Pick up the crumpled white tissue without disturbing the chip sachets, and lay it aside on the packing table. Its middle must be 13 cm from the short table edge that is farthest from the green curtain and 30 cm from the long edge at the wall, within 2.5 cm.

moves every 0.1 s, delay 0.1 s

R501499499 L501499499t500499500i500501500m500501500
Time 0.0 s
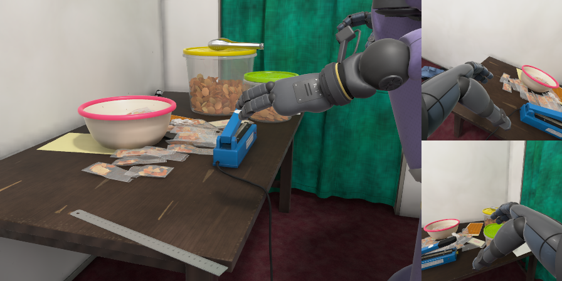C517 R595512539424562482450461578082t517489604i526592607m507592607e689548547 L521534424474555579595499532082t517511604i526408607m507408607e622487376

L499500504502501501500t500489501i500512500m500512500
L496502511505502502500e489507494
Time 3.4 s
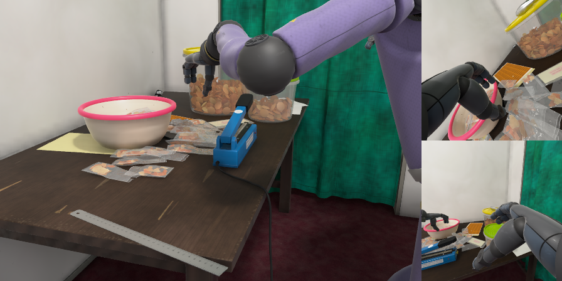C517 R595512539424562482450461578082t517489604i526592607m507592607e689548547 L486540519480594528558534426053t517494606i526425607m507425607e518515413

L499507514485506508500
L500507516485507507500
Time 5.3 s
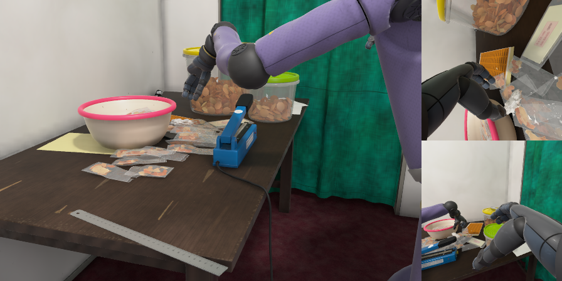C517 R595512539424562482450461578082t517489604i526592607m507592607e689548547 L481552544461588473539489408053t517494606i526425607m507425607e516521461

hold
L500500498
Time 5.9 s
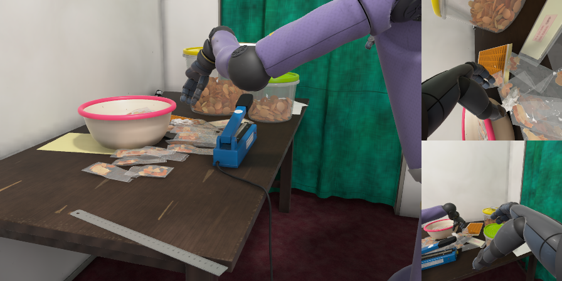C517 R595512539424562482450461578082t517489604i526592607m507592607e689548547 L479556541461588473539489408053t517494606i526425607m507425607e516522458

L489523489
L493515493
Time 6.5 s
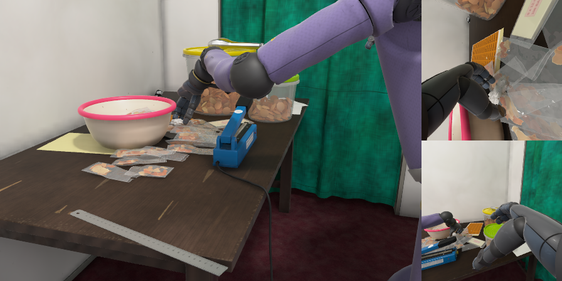C517 R595512539424562482450461578082t517489604i526592607m507592607e689548547 L474568537461588473539489408053t517494606i526425607m507425607e517525454

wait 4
L500499500t500488500i500512500m500512500
L500500500
Lt500489500i500512500m500512500
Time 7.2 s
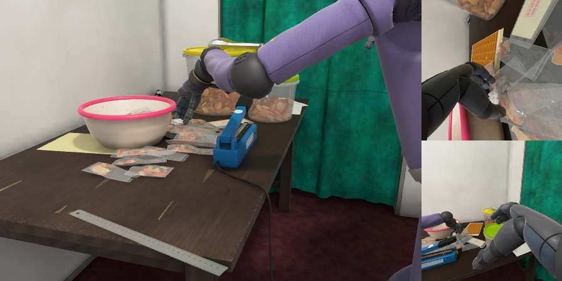C517 R595512539424562482450461578082t517489604i526592607m507592607e689548547 L474568537461588473539489408049t517492606i526428607m507428607e517525455

Lt500490500i500512500m500512500
Lt500491500i500506500m500506500
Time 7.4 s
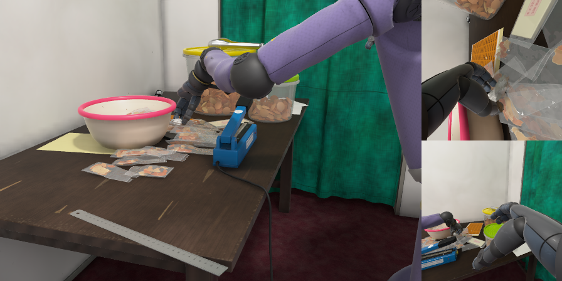C517 R595512539424562482450461578082t517489604i526592607m507592607e689548547 L474568537461588473539489408032t517484606i526437607m507437607e517525455

Lt500497500i500506500m500506500
Lt500496500
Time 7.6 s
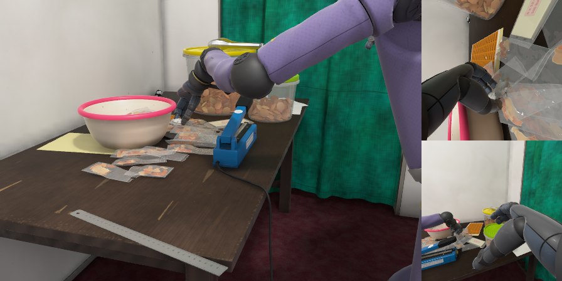C517 R595512539424562482450461578082t517489604i526592607m507592607e689548547 L474568537461588473539489408020t517479606i526443607m507443607e517525455

Lt500499499i500503499m500502499
Lt500497499i500503499m500502499
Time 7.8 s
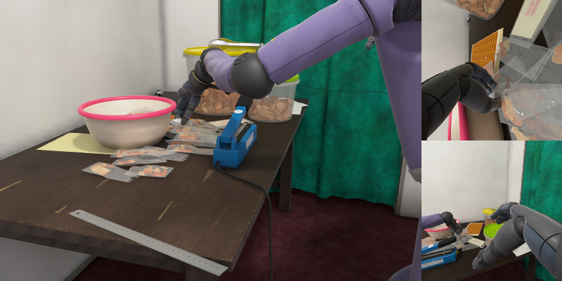C517 R595512539424562482450461578082t517489604i526592607m507592607e689548547 L474568537461588473539489408017t517478606i526444607m507444607e517525455

Lt500497499i500503499
hold
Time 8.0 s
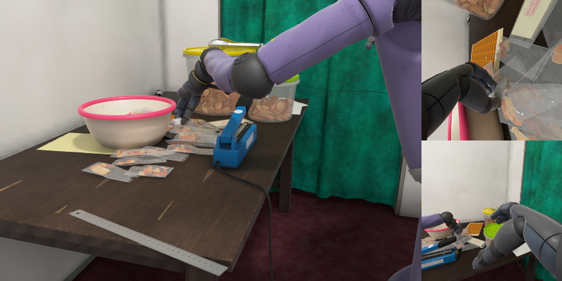C517 R595512539424562482450461578082t517489604i526592607m507592607e689548547 L474568537461588473539489408015t517476605i526446606m507446606e517525455

Lm500501500
L501496500
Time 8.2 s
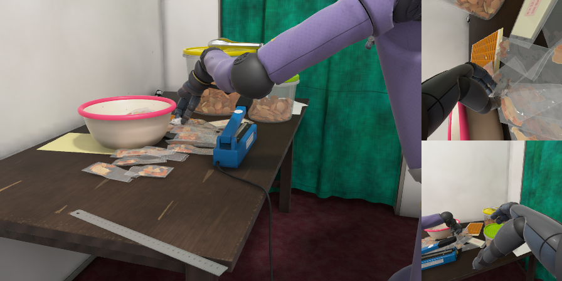C517 R595512539424562482450461578082t517489604i526592607m507592607e689548547 L474568537461588473539489408013t517475605i526447606m507447606e517525455

L501493500
L503487501
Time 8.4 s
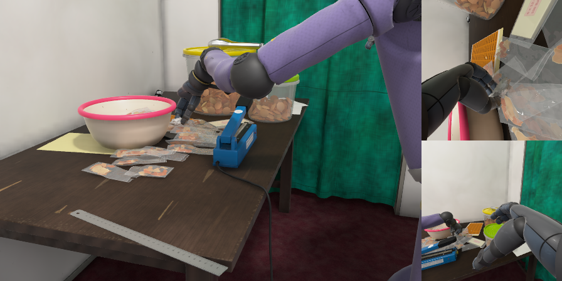C517 R595512539424562482450461578082t517489604i526592607m507592607e689548547 L474568537461588473539489408012t517475605i526447606m507447606e517525455

L507483502
L514477506
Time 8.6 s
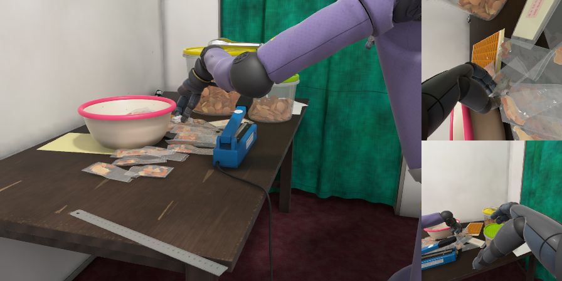C517 R595512539424562482450461578082t517489604i526592607m507592607e689548547 L474566537461588473539489408011t517474605i526447606m507447606e517525455

L519472508e498493509
L516465507
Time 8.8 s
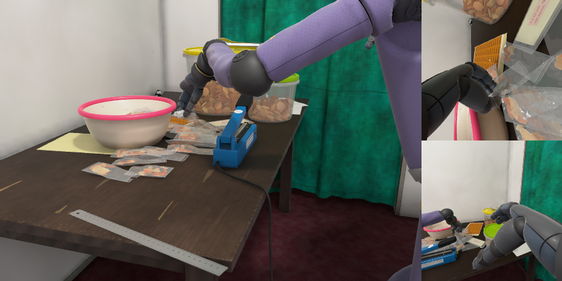C517 R595512539424562482450461578082t517489604i526592607m507592607e689548547 L476562538461588473539489408011t517474605i526447606m507447606e516524455

L510460504
L506466502
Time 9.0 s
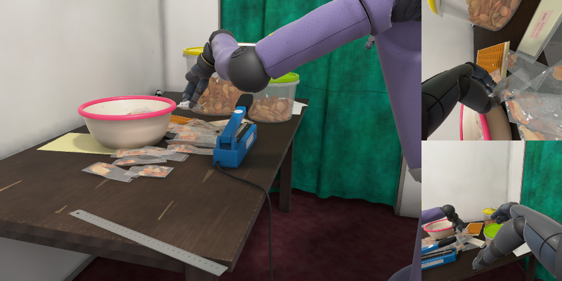C517 R595512539424562482450461578082t517489604i526592607m507592607e689548547 L480555540460588473539490408011t517474605i526447606m507447606e515522457

L503476501
L502487500
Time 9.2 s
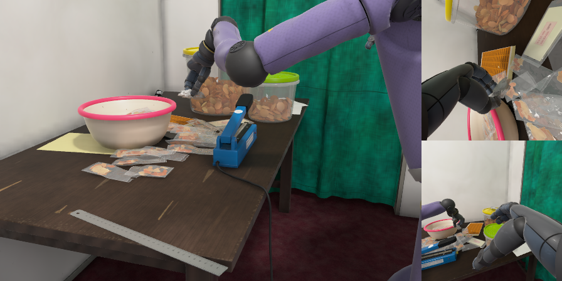C517 R595512539424562482450461578082t517489604i526592607m507592607e689548547 L481547541460588473539490408011t517474605i526447606m507447606e514519458

hold
hold
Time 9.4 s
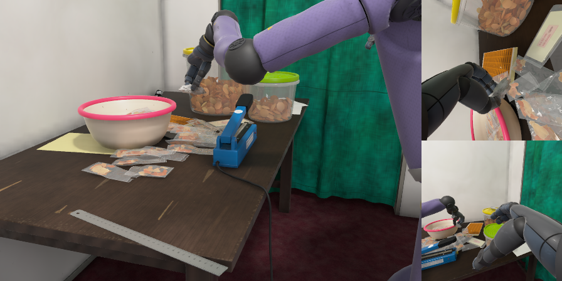C517 R595512539424562482450462578082t517489604i526592607m507592607e689548547 L482544541461588473539489408011t517474605i526447606m507447606e514519459

hold
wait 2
L495492490501498500500
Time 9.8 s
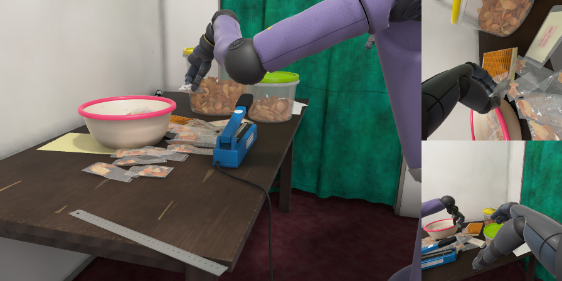C517 R595512539424562482450462578082t517489604i526592607m507592607e689548547 L482544541461588473539489408011t517474605i526447606m507447606e514519459

L489485479501497501500t500498500i500501500
L481483466501495501500i500502500
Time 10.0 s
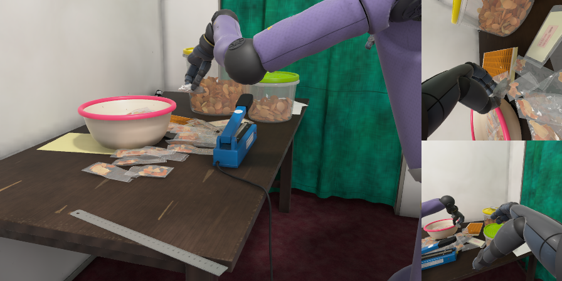C517 R595512539424562482450462578082t517489604i526592607m507592607e689548547 L481543540461588473540490409011t517474605i526447606m507447606e514518457

L477486458501493501500m500501500
L474490453502492501500
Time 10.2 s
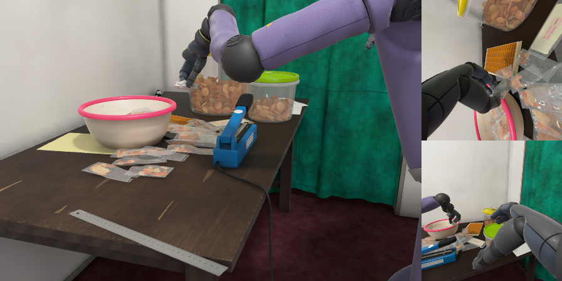C517 R595512539424562482450461578082t517489604i526592607m507592607e689548547 L477540533461588472543491410010t517473605i526447606m507447606e512516451

L473494451502492501500
L473498451502491501500
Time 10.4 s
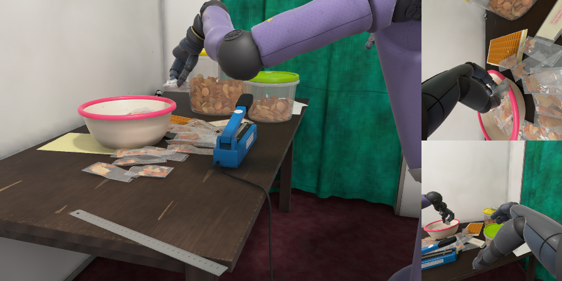C517 R595512539424562482450461578082t517489604i526592607m507592607e689548547 L471538523462588471548492413009t517473605i526448606m507448606e510513443

L473500451502491501500e497475459
L473501451503491501500
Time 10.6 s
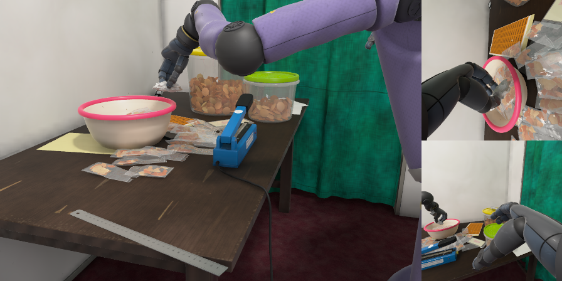C517 R595512539424562482450461578082t517489604i526592607m507592607e690548547 L465538512463588470554494416009t517473605i526448606m507448606e509509433

L473500451503490502500t500501500
L473500451502490502500
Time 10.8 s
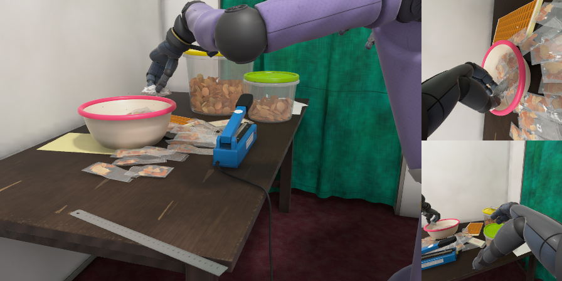C517 R595512539424562482450462578082t517489604i526592607m507592607e689548547 L460539501465589470559496420009t517473605i526448606m507448606e509502423

L473500451502490501500
L474500451502490501500
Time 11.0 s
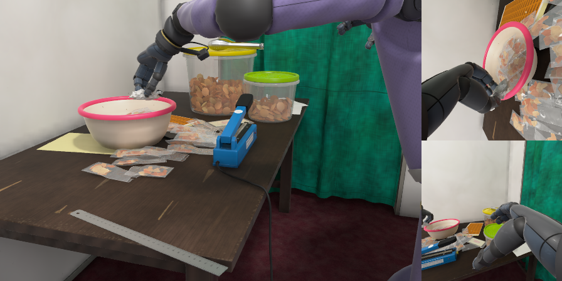C517 R595512539424562482450461578082t517489604i526592607m507592607e689548547 L454540491466589468565498424010t517474605i526448606m507448606e510492416

L474499450503490502500
L473499450503490502500
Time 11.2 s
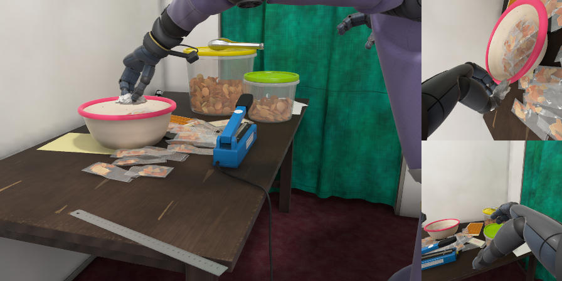C517 R595512539424562482450461578082t517489604i526592607m507592607e689548547 L448540481468589467571500429010t517474605i526448606m507448606e511478413

L473501451502491502500
L474507453502491501500
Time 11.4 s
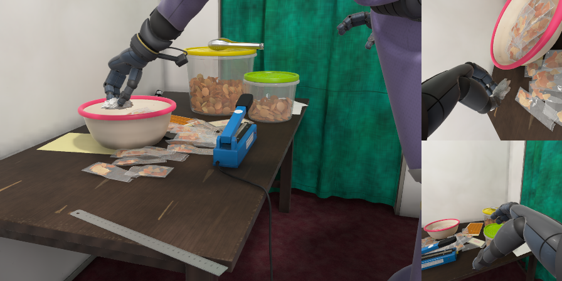C517 R595512539424562482450461578082t517489604i526592607m507592607e689548547 L442540470469589467576502435010t517474605i526449606m507449606e513469412

L475514454502491501500
L478523457502491501500
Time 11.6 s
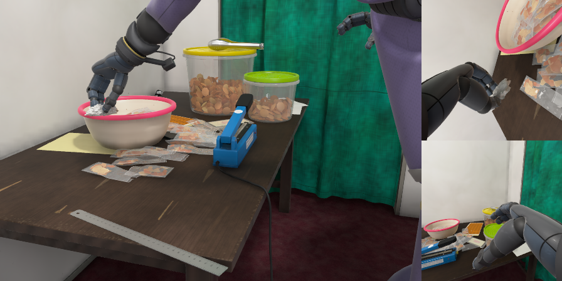C517 R595512539424562482450461578082t517489604i526592607m507592607e689548547 L436542459471589466580504440010t517474605i526449606m507449606e513467412

L481532462502491502500
L484540470502492502500
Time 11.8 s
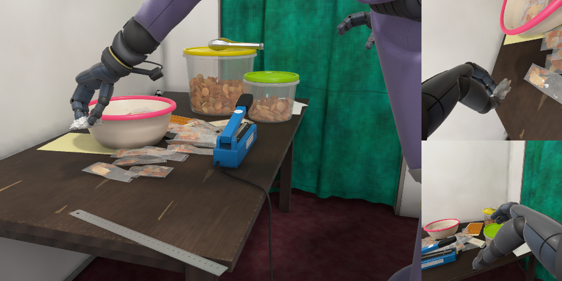C517 R595512539424562482450461578082t517489604i526592607m507592607e689548547 L431547450472590466584505446010t517474605i526449606m507449606e513470411

L488545477501493501500
L493544484501494501500
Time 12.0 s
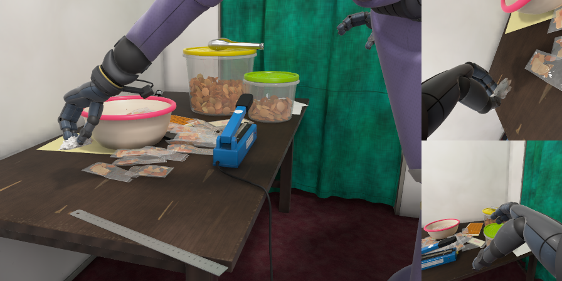C517 R595512539424562482450461578082t517489604i526592607m507592607e689548547 L427556443473590466587507452010t517474605i526449606m507449606e512477412

L496539489501495501500
L498529494
